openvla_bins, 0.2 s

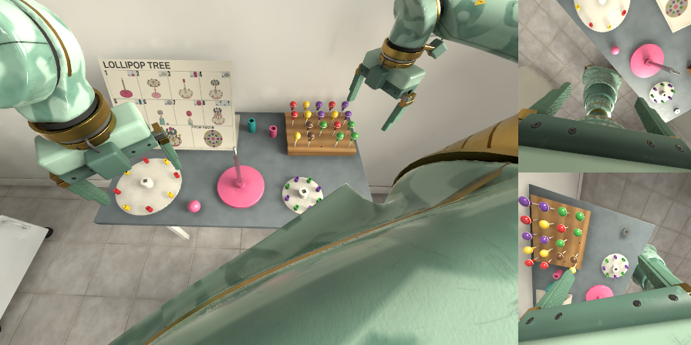R 269 -153 503, 1 56 83, 46 74 -50, 110. L -196 10 340, 0 51 86, 83 -48 28, 110. Base. Head -33 60. Camera 637, 0 -51 -86

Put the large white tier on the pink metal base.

130 127 130 133 123 120 255 128 128 128 128 128 128 255 128 128 128 128 128
